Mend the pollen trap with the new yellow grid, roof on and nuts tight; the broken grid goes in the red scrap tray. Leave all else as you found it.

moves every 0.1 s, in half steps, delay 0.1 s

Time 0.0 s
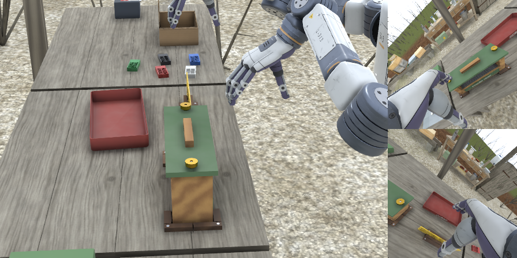C526 R498631673500600500400500493096t515488623i521606624m504606625r487607622l472604602e563630730 L532640573500600500600500507096t515512623i521394624m504394625r487393622l472396602e574618497

hold
R500494500 L500494500
R500480500e500482500 L500480500e500482500
R500462500e500464498 L500462500e500464500
R500448500e498450498 L500448500e500450500
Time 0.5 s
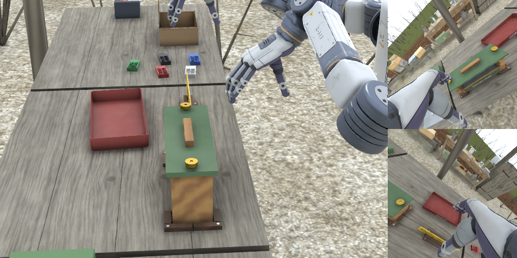C526 R498628673500600500400500493096t515488623i521606624m504606625r487607622l472604602e562629730 L532637573500600500600500507096t515512623i521394624m504394625r487393622l472396602e574617497

R502444500e498448498 L502444500e500448502
R500454500e500456500 L500454500e500456502
R500464500e500464500 L500464500e498464500
R498472500e502466502 L498472500e500466498
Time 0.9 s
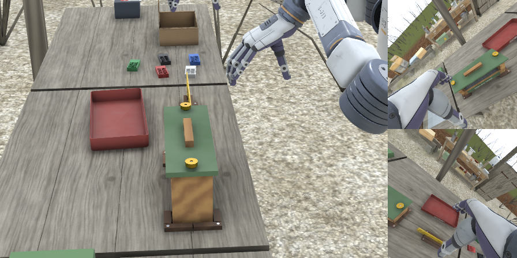C526 R498619673500600500400500493096t515488623i521606624m504606625r487607622l472604602e562620729 L533628573500600500600500507096t515512623i521394624m504394625r487393622l472396602e574608498

R500482500e504474504 L500482500e500474500
L500494500
hold
hold
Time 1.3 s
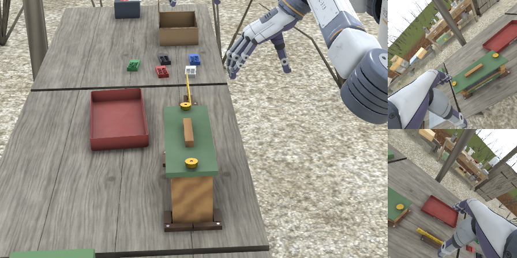C526 R498616673500600500400500493096t515488623i521606624m504606625r487607622l472604602e563615730 L533625573500600500600500507096t515512623i521394624m504394625r487393622l472396602e574603497

hold
hold
B500504500
B500515500
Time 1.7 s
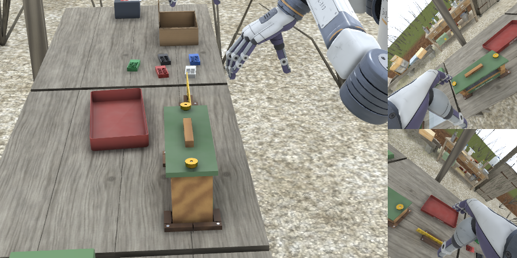C526 R498616673500600500400500493096t515488623i521606624m504606625r487607622l472604602e563615730 L532625573500600500600500507096t515512623i521394624m504394625r487393622l472396602e574603497

B500528500
B501535500
B501530500
B500516500
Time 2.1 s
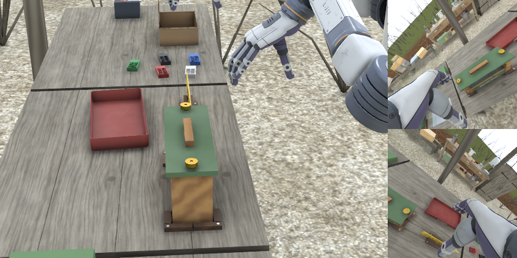C526 R499615662500600500400500493096t515488623i521606624m504606625r487607622l472604602e563615721 L533625562500600500600500507096t515512623i521394624m504394625r487393622l472396602e574603488

hold
hold
hold
hold
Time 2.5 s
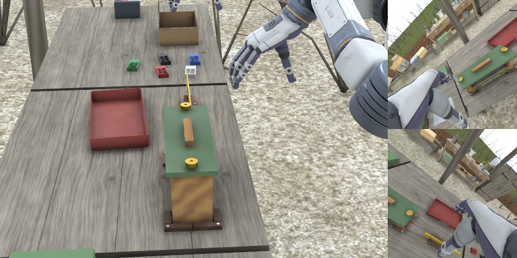C526 R499616661500600500400500493096t515488623i521606624m504606625r487607622l472604602e563615716 L533624561500600500600500507096t515512623i521394624m504394625r487393622l472396602e575603484

hold
hold
R500500502
hold
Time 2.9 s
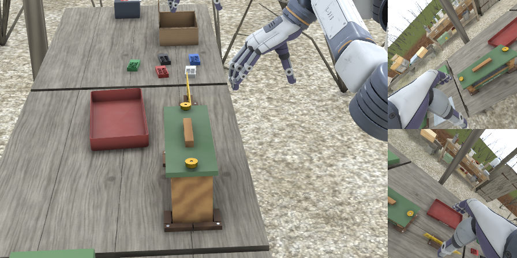C526 R499615659500600500400500493096t515488623i521606624m504606625r487607622l472604602e563615717 L533625559500600500600500507096t515512623i521394624m504394625r487393622l472396602e575603484

hold
hold
hold
Lr500502500
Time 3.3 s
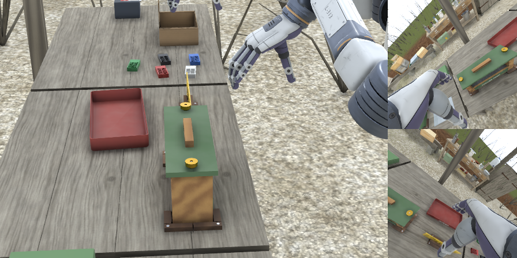C526 R499616660500600500400500493096t515488623i521606624m504606625r487607622l472604602e563615717 L533625560500600500600500507096t515512623i521394624m504394625r487393622l472396602e575603484

Li501500500m501500500r500520501l501508504
Li502500500r501552487l503537506
Lm502500500r502563458l507561486
Li502500500r502544447l507555457
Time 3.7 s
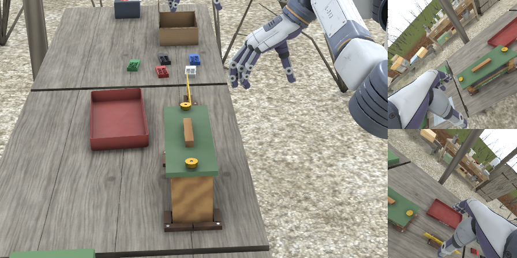C526 R499616660500600500400500493096t515488623i521606624m504606625r487607622l472604602e563615717 L533625560500600500600500507096t515512623i522395624m505394625r488430617l473419609e575603484

Lr502516459l505528452
Lr501502485l501504471
Ll500499491
Lr500500498l500500497
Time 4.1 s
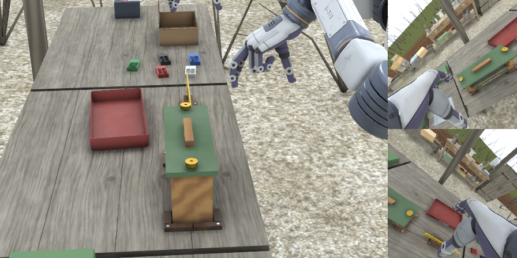C526 R499616660500600500400500493096t515488623i521606624m504606625r487607622l472604602e563615717 L533625560500600500600500507096t515512623i524395624m506394625r490461569l479461562e575603484

Rr500499500 Lr500499496
Ri501500500m501500500r500480501l501492504 Lr500499497l500500499
Ri502500500m502500500r501448487l503463506
Rr502437457l507439486
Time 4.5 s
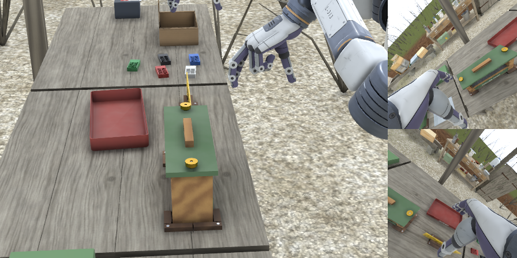C526 R499616660500600500400500493096t515488623i521606624m504606625r487602622l472603603e563615717 L533625560500600500600500507096t515512623i524395624m506394625r490460566l479461559e575603484

Ri502500500r502456447l506445457
Rr502484459l505472452
Rr501498486l501496471
Rr500500498l500501491
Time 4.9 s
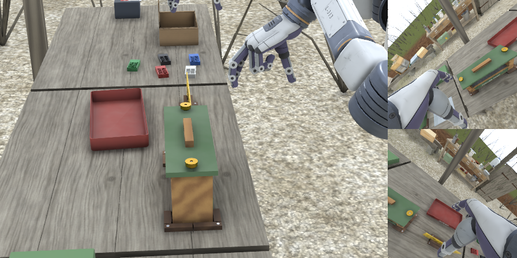C526 R499616660500600500400500493096t515488623i524605624m506606625r490540570l479538565e563615717 L533625560500600500600500507096t515512623i524395624m506394625r490460566l479461560e575603484

Rr500500498l500500498
R500502498r500500498l500500498
R500504496498498498500r500500498
R501510490494498497500r500500498
R502514484491496495500e500502500
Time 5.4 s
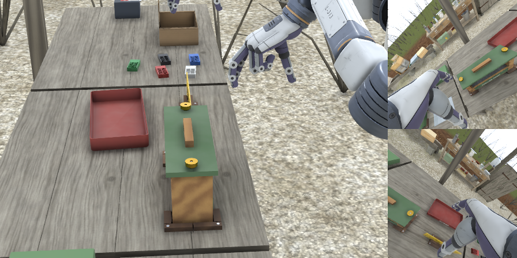C526 R499616659501600499400500492096t515488623i524605624m506606625r490539568l479539560e563615717 L533625560500600500600500507096t515512623i524395624m506394625r490460566l479461560e575603484

R504520476487494493500r500501499e502502502
R505524469485492489500e502502502
R507528465481492488500e502506502
R508532461477492486500e504510504
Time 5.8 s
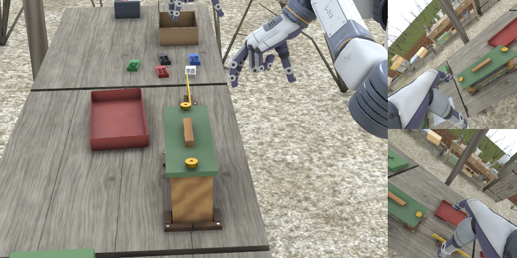C526 R500620654506599491401505488096t515488623i524605624m506606625r490540566l479539559e564616717 L533624560500600500600500507096t515512623i524395624m506394625r490460566l479461560e575603484

R512534455472494483500e509510509
R515532450468494479500e509508509
R519532446464494477500e507512505
R521530442459496474500e507514505
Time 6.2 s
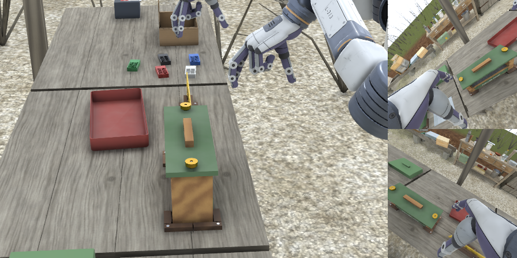C526 R503626645519594473403514482096t515488623i524605624m506606625r490540566l479539559e565618718 L533625560500600500600500507096t515512623i524395624m506394625r490460566l479461560e575603484

R522528440455498470500e509514507
R522524440453502466500e509514507
R523518442448506463500e513516511
R519512444446510459500e513516511
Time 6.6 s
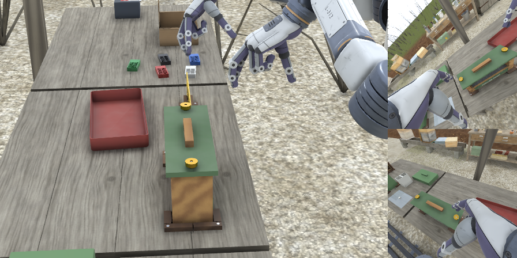C526 R508630632537577447407527475096t515488623i524605624m506606625r490540566l479539559e566620719 L533625560500600500600500507096t515512623i524395624m506394625r490460566l479461560e575603484

R513504449443516453500e513514511
R504498455441520449500e511518507
R492494463438526444500e513518509
R479492474440532439500e513516509
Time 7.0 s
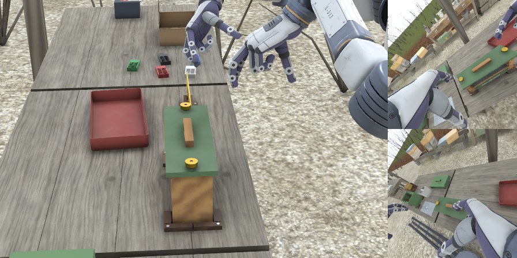C526 R511630621548537420416545471096t515488623i524605624m506606625r490540566l479539559e568623721 L533625560500600500600500507096t515512623i524395624m506394625r490460566l479461560e575603484

R462490483439540431500e513514509
R447494493439544425500e511518505
R434500500438548415500e508518503
R422508507439550405500e502510500
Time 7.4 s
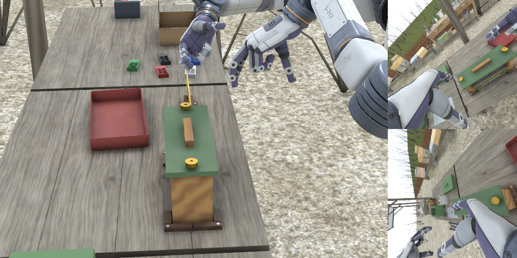C526 R502626617528482406434568467096t515488623i524605624m506606625r490540566l479539559e570626722 L533625560500600500600500507096t515512623i524395624m506394625r490460566l479461560e575603484

R414514506438552391500e493508493
R416520500437548383500e485504485
R426524487437540381500e476502478
R441526473441528385500
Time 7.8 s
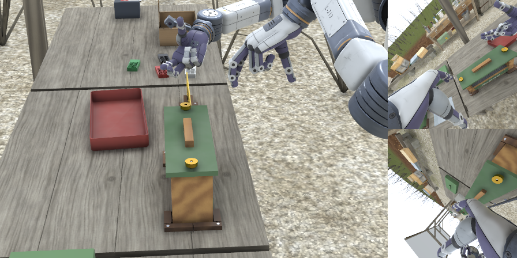C526 R484627619469445422478584449096t515488623i524605624m506606625r490540566l479539559e569628721 L533625560500600500600500507096t515512623i524395624m506394625r490460566l479461560e575603484

R456524460443522389500
R471522450446516393500
R484522441448514396500
R494522436448512398500
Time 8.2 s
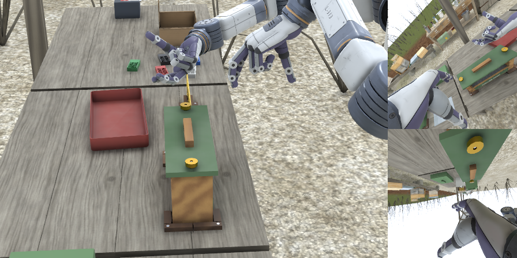C526 R474633612423462449524557421096t515488623i524605624m506606625r490540566l479539559e563627715 L533625560500600500600500507096t515512623i524395624m506394625r490460566l479461560e575603484

R502522434450512400500
R508526433452512400500
R514526434457514402500
R518528438459518401500
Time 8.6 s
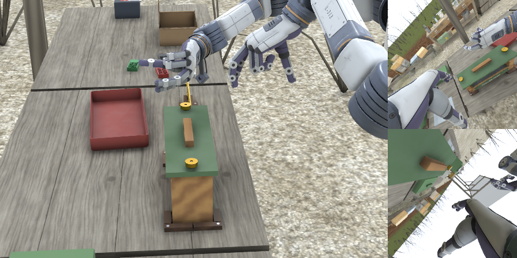C526 R474639600408506462538506408096t515488623i524605624m506606625r490540566l479539559e556623707 L533625560500600500600500507096t515512623i524395624m506394625r490460566l479461560e575603484

R521528444461522403500e472464460
R520528452465526405500e474462460
R518528460467534405500e474454462
R517530468469542404500e478458460 Le500500500
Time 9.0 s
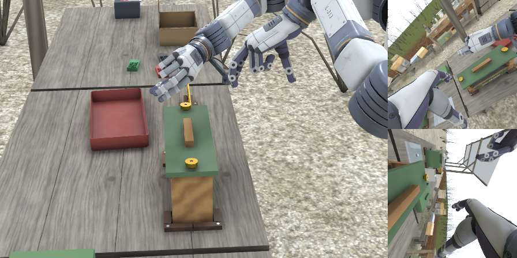C526 R478646590421553468514465408096t515488623i524605624m506606625r490540566l479539559e551617700 L533625560500600500600500507096t515512623i524395624m506394625r490460566l479461560e575603484

R510528483476548414500e483462463
R506526495478554420500e487460469
R503524510483562425500e489456469
R500520522486568433500e491452469
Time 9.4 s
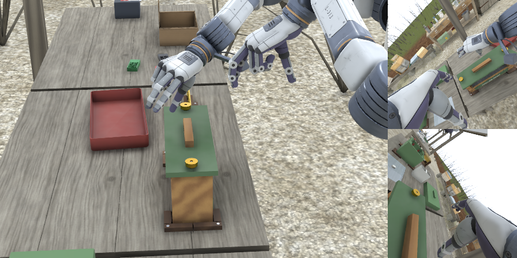C526 R481653587453585477461457419096t515488623i524605624m506606625r490540566l479539559e547610693 L533625560500600500600500507096t515512623i524395624m506394625r490460566l479461560e575603484

R497514534488574439500e496450474
R498510542491576447500e498452476
R499506550494578452500e498456474
R501502554496578460500e500458478
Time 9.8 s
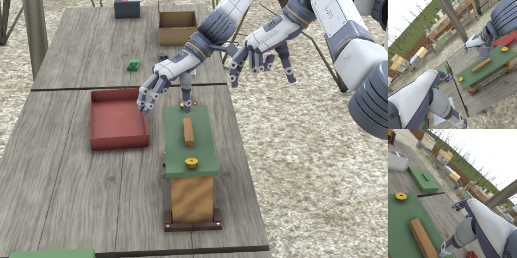C526 R482657594481597486415476453096t515488623i524605624m506606625r490540566l479539559e546601688 L533625560500600500600500507096t515512623i524395624m506394625r490460566l479461560e575603484

R504498560499580466500e502460480
R508492560501578472500e502460478
R510488559502574478500e504462480
R513484557502570484500e504464482
